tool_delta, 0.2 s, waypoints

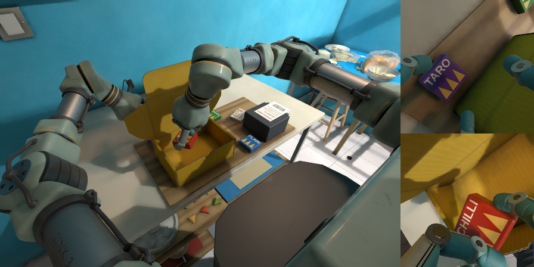R -67 366 404, -36 91 23, 77 42 -48, 56, tips 0 28 102, 35 20 147, -35 20 147. L -171 404 500, 51 82 26, 73 -57 37, 86, tips 0 51 147, 44 -25 147, -44 -25 147. Base. Camera 503, -2 67 74, 100 3 0

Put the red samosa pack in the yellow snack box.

R498500503500501502485t500500500i494499499m506498499 L498500504500499501501t500500500i501500500m499500500 B500500500
